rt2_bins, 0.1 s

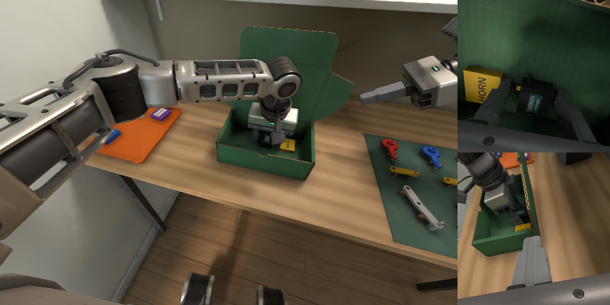R 528 -241 162, 10 84 -53, 99 -12 0, 0. L 501 -38 18, 17 -2 -98, 12 99 0, 55. Base. Head 9 49. Camera 117 12 391, 65 11 -75, 16 -99 0

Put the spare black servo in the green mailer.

0 128 128 128 128 128 128 255 128 128 128 128 128 128 125 128 128 128 128 128
